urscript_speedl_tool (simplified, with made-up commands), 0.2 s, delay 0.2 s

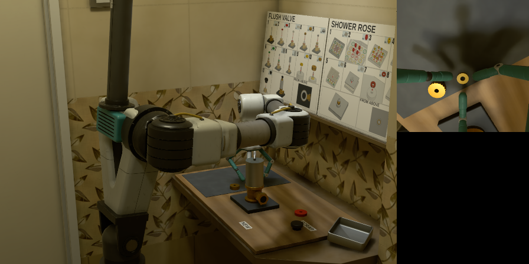R 162 716 1793, 0 100 0, 79 0 -62, 38, tips 0 -26 168, 22 13 168, -22 13 168. Camera 727, -1 27 96, 100 2 0

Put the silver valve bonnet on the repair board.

speedl(in_tool([-0.058, 0.048, -0.211, 0.00, 0.00, 0.00]), a=5)
rq_move(157)
set_thumb([0.000, -0.004, 0.016])
set_index([0.005, 0.003, 0.018])
set_middle([-0.004, 0.002, 0.015])
